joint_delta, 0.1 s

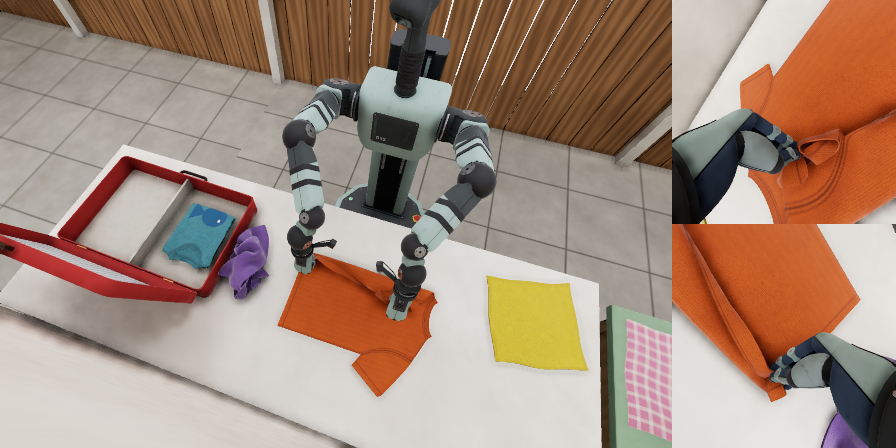R joints 113 5 40 63 54 -41 -30, 551 -125 31, -59 -1 -81, 81 2 -59, 0, tips 12 35 105, 18 44 106, 3 43 105, -11 38 102. L joints 115 11 40 66 46 -24 -27, 617 159 46, -32 -1 -95, -95 -3 32, 0, tips 13 -31 104, 18 -40 105, 3 -38 105, -10 -38 103. Torso joints 634. Base. Camera 949 102 1082, -45 -17 -87, -34 94 0

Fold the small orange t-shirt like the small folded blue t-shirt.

R484483484462498468488500t508544470i497473484m501487492r500500500 L469479486446490478489501t506461475i496525485m502512493r500499500 B500500500
